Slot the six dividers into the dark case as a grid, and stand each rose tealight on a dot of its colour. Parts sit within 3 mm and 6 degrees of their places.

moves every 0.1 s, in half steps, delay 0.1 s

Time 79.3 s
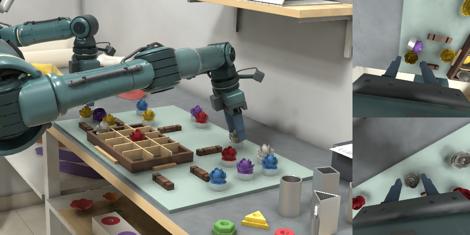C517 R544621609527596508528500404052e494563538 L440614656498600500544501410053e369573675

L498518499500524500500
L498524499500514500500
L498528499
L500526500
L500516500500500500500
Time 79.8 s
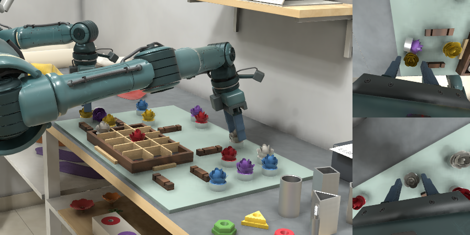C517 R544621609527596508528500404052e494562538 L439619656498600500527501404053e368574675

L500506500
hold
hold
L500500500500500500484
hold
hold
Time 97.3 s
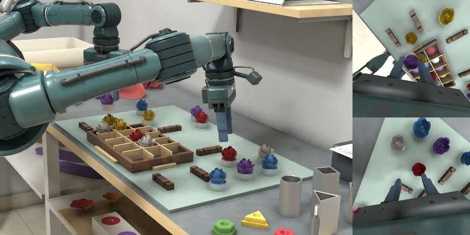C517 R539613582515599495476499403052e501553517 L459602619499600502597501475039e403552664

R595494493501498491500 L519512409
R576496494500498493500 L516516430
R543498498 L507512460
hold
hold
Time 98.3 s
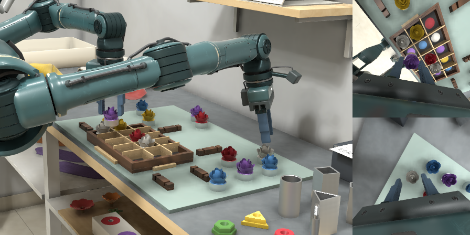C517 R558614580521598495477500403052e499559525 L463606601499600501597501475039e414552657

R500534500 L500552500
R500518500 L499540502500502500500
R500506500 L500528500
L500514500
hold
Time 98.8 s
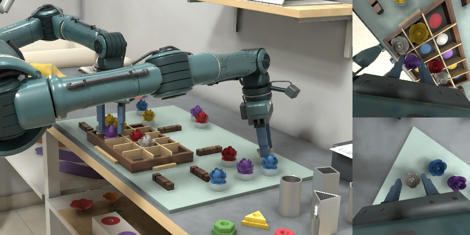C517 R558621580521598495476500403052e500562525 L463618601499600501597501474039e415557658

L500500500
hold
R500500500500500500484 L500500500500500500513
hold
hold
hold
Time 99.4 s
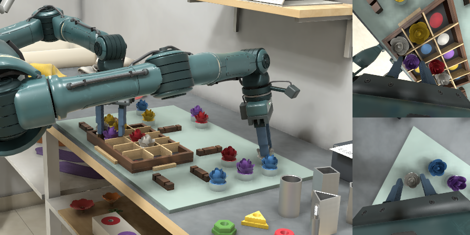C517 R558621580520598495476500403042e500562525 L463618601499600501597501474049e415558658

L502494501
L501468503
R497496501 L503442511e488468500
R491478504 L509444543
R477458512 L516462579
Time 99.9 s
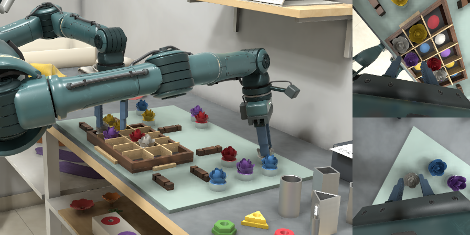C517 R558621580520598495476500403039e500562525 L463612602499600501597501474052e414555658

R448452525 L520486603
R420456536 L521500610
R404466543e490456494 L522508611
R398478546e486460503 L523510614
R395488547 L522510611
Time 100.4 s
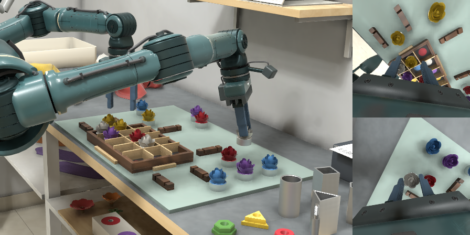C517 R543611587521598495476500403039e499553522 L468608626499600501597501474052e404556665

R398490546 L523508609
R398490546 L523508609e490506506
R397492548 L522508611e496506502
R397494548 L522508611e505506499
R398492546 L522508608
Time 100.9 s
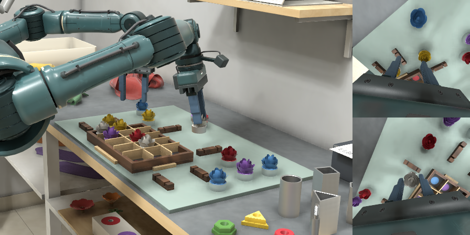C517 R516608599521598495476500403039e494546528 L474610655498600500597502474052e400559667

R398492546 L520508596
R400492547 L518506576
R411494540 L511502544
R427494533
R459496518
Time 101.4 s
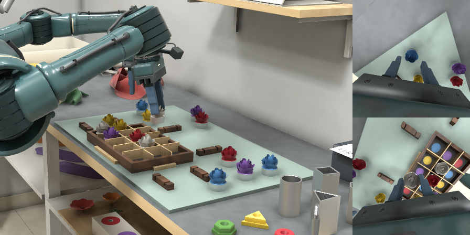C517 R491606611521598495476500403039e487543539 L478612677498600499597502474052e405561665

R486498508 L501500498501498498500
hold
hold
R500522500 L500522500
R501544498 L500542500
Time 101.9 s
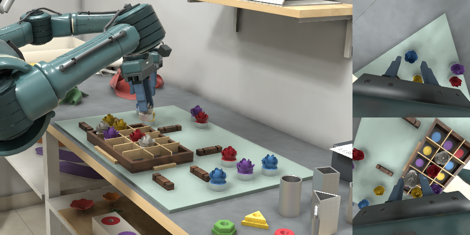C517 R485606613520598495476500403039e485543542 L478612677499600500597501475052e405561665

R500556500 L500548500
R500550500 L499534497
R500540500 L499518497
R500528500
R500516500
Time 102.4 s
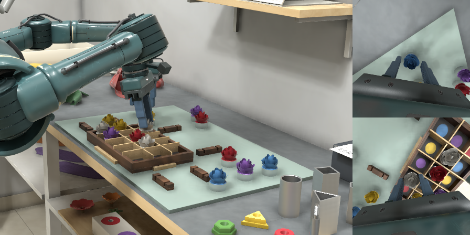C517 R485617613520598495476500403039e486548543 L478621677499600500597501475052e404566666

hold
hold
hold
R500500500
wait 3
R500500500500500500513 L500500500500500500484
hold
hold
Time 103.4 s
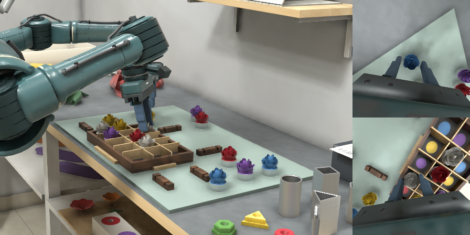C517 R485619613520598495476500403048e486549543 L478621677499600500597501475042e404566666

hold
R509494493 L501490498
R528480480501500503500 L501468491
R551470461501500505500 L499446471
R573474443502500508500 L495438439
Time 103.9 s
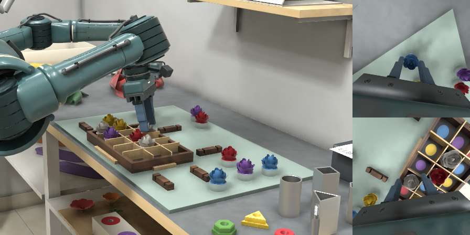C517 R487617612520598495476500403052e488548541 L478618676499600500597501475039e404564666

R587486436503500511500 L493442410
R592494431503500511500 L493460391e500474496
R592498431503500511500 L492478384e507478492
R590498430502500513500 L492490381499500502500
R592498431502500513500 L492496381
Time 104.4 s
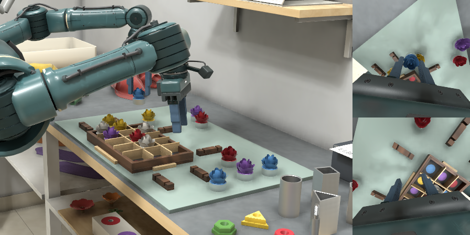C517 R509613595511599498476500403052e498549522 L477606654499600501597501475039e403558665

R593498430503500511500 L492498381
R588500434502500508500e512512456 L492498381
R577498441503500507500e509508466 L490498380
R558498458501500505500 L491498385
R529500478 L492498400
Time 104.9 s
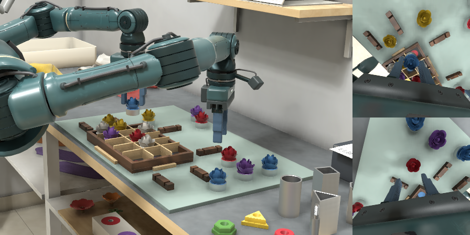C517 R532613578502600500476500403052e502553509 L475605623499600502597502475039e411555661

R508502495 L495500427e530488473
L496500463
hold
hold
hold
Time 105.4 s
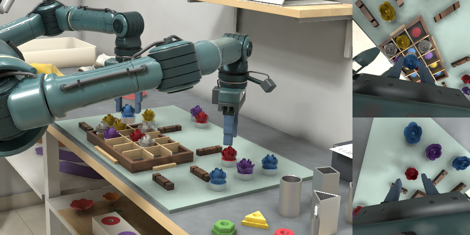C517 R536613576500600500476500403052e502554508 L474605607499600501597501475039e417553655

R501520498 L501520498
R501540498 L500542500
R501546498 L500556500
R501534498 L502552501
R498518499 L500540500
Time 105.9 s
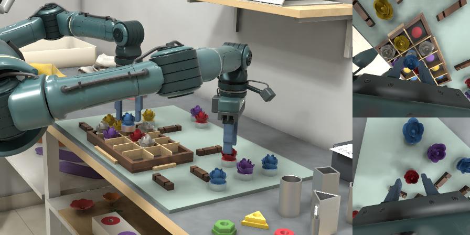C517 R536619575500600500476500403052e503557508 L474612607499600501597501475039e417557656

R500506500 L500528500
L499514502
R500500500
L500502500
hold
R500500500500500500484 L500502500500500500513
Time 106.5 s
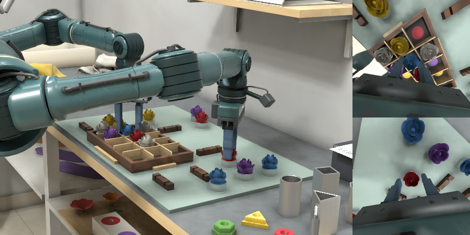C517 R536622575500600500476500403052e503558508 L474618607499600501597501475039e418560657

hold
hold
hold
R500496500 L502494501
R491480499 L502466504
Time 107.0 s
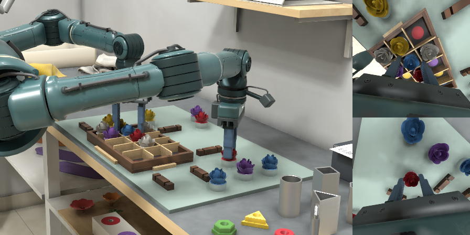C517 R535622575500600500476500403039e503558508 L474619607499600501597501475052e418560657

R478462498 L511440513503502499500
R448450494 L534450544508508498500e503472490
R419452491 L560478575514514497500e505484491
R402462488 L572498594516518496500e511496490
R395472489 L577502597518520492500e517504487
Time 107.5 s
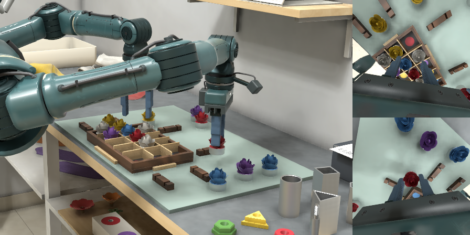C517 R523612574501600500476500403039e502551500 L482610618501600507595502469052e419556655

R392480487 L579504598522520490500e518504485
R392486487 L579504598523522488500e519504483
R391490488e491474488 L578504600523522488500e520506482
R392490489 L579504598521522489500e524510479
R406490490 L580504596519520488500
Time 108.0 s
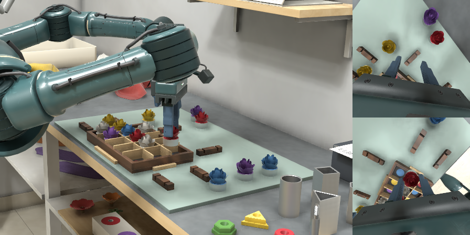C517 R498608571501600500476500403039e500546496 L500610641510597522588502453052e423557651

R423492492 L581504595519520488500
R456496495 L571504584516516489500
L557502569512512491500
L534500541
L515502514
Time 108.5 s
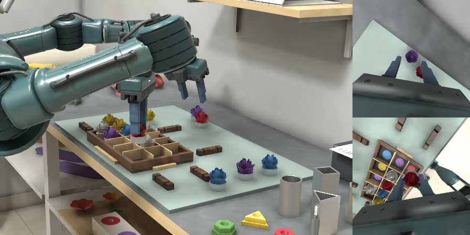C517 R482606569500600500476500403039e499542496 L519611664522592533580502440052e432562642

hold
hold
R500520500 L501522498
R500542500 L501544498
R500554500 L501550498
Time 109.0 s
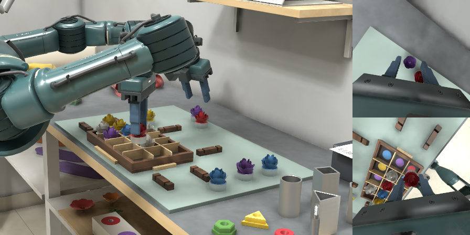C517 R482607569500600500476500403039e499543496 L520612664523592533580502440052e432563642

R500552500 L501536498
R500540500 L499518497
R500528500 L500506500
R500514500
L500500500
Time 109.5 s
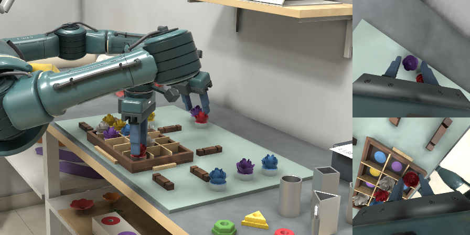C517 R482619569500600500476500403039e501548497 L520620664523592533580502440052e432567643

hold
hold
R500502500500500500513 L500500500500500500484
hold
hold
hold
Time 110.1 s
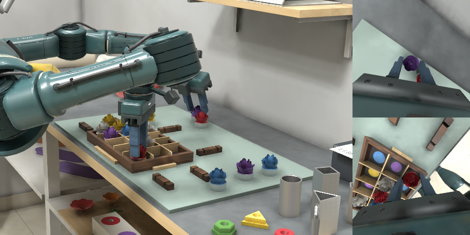C517 R482619569500600500476500403049e501549497 L520620664523592533580502440040e432567643

R504498500e497492501 L500496500
R529488499 L500476500
R560478496 L498452496500502500500e495472501
R588478492 L492430479500512500500e483454513
R606484491 L482420459500522500500
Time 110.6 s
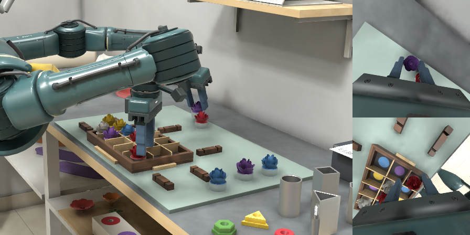C517 R490616568500600500476500403052e501548494 L520614663523591533579502439039e431562644

R613492490 L471428436500536500500
R616494490 L461448416500548500500
R615494491 L456472406499556502500
R616494492 L456486402499562502500e455486536
R616496492 L455494399499564502500e465492528
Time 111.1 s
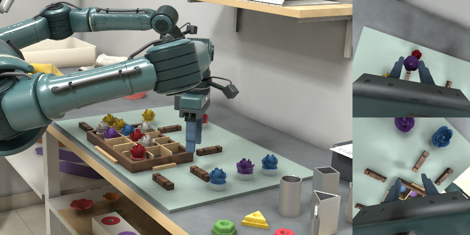C517 R517614566499600500476500403052e502552493 L512600647533591523555501417039e421555652

R615496491 L454498398499564502500e470498524
R615496491 L454500398500562500500e477504519
R614496493 L454502398500562500500e486504512
R601496495 L451506394499558502500e493508508
R581496497 L453512400497550501500e498508503
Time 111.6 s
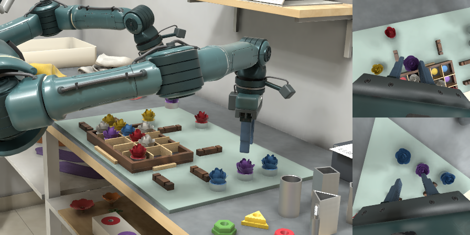C517 R547613564499600499476499403052e503556503 L501599621540592503502502400039e414554658

R548498498 L460524418497534501500
L472532441499520502500
L484524467
hold
hold
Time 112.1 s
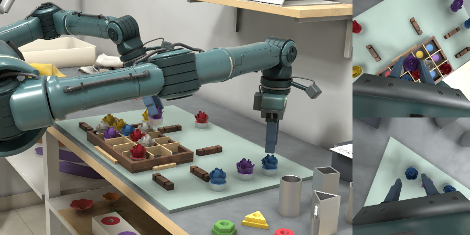C517 R558613563500600499476499403052e503559513 L492605603538592491475501403039e414556658

hold
R501522498 L500522500
R502542497 L500544500
R501546498 L500556500
R500534500 L500550500
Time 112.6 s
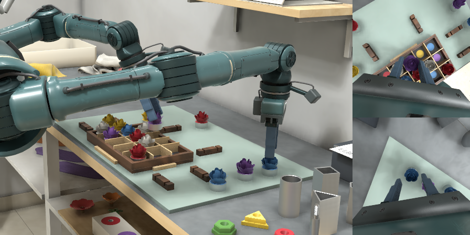C517 R558617563500600499476499403052e503561512 L492609603538592491475501403039e415559658

R500518500 L500540500
L500528500
L500516500
hold
hold
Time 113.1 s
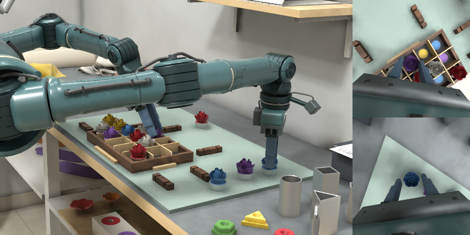C517 R558622563500600499476499403052e503563511 L492618603538592491475501403039e415563659

hold
R500500500500498500484 L500502500500500500513
hold
R500500500
hold
hold
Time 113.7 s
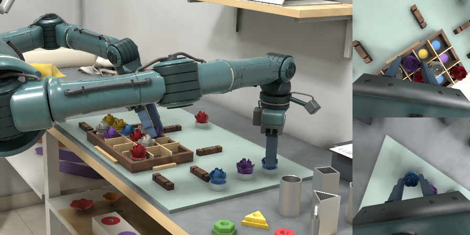C517 R558622563500600499477499403039e503563511 L492618603539592491475501403052e415563659

hold
R495488501 L502486504500498500500e498484499
R485468505 L509460512500494500500
R461450514 L522442529500480500500
R429448525 L539444556501462503500
